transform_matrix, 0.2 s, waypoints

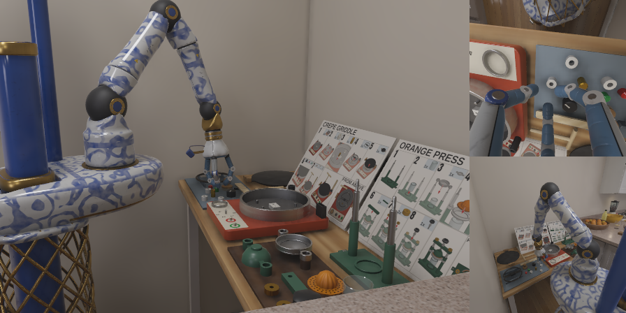R 413 -52 76, 1 -18 -98, 71 69 -12, 28, tips 0 -25 145, 18 11 145, -18 10 144. Base. Camera -349 -1110 462, 60 77 -22, 79 -62 0
matrix: -0.701 0.713 0.011 0.413 0.700 0.691 -0.179 -0.052 -0.135 -0.117 -0.984 0.076; gripper: 0.028; thumb: 0.000 -0.025 0.145; index: 0.018 0.011 0.145; middle: -0.018 0.010 0.144
base: 0.000 0.000 0.000

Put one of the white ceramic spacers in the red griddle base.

matrix: -0.676 0.736 0.024 0.416 0.722 0.669 -0.179 -0.050 -0.148 -0.104 -0.984 0.054; gripper: 0.041; thumb: 0.000 -0.029 0.147; index: 0.025 0.015 0.147; middle: -0.025 0.015 0.147
base: 0.000 0.000 -0.001
